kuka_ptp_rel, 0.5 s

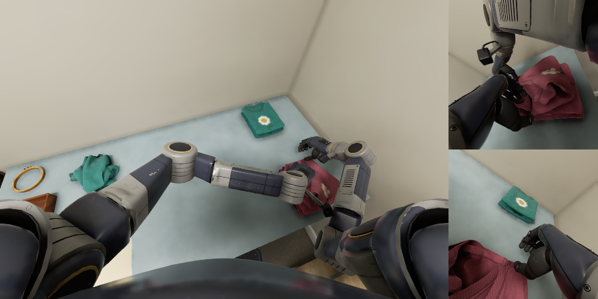R joints 65 21 -37 79 48 -71 -49, 485 -367 75, 5 13 -99, 95 30 9, 29, tips 15 24 124, 21 68 125, 4 68 125, -13 67 122, -28 68 110. L joints -26 55 -84 75 17 -62 65, 325 -284 128, 6 -9 -99, -69 72 -11, 40, tips 15 -19 124, 21 -74 126, 4 -74 125, -12 -75 122, -28 -77 109. Torso joints 682. Base. Head 0 58. Camera 102 -3 729, 53 0 -85, 0 -100 0

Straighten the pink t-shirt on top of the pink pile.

R: PTP_REL {A1 -0.97, A2 0.79, A3 -1.67, A4 4.33, A5 -4.90, A6 1.92, A7 12.80}
R: GRIP(41.0)
R: SET_thumb({thumb_x -0.1, thumb_y 0.7, thumb_z 0.2})
R: SET_little({little_x -0.1, little_y 4.8, little_z 0.2})
L: PTP_REL {A1 -3.41, A2 -1.06, A3 -0.95, A4 -3.69, A5 -5.39, A6 5.05, A7 1.61}
L: GRIP(40.2)
SET_torso({t1 1.0})
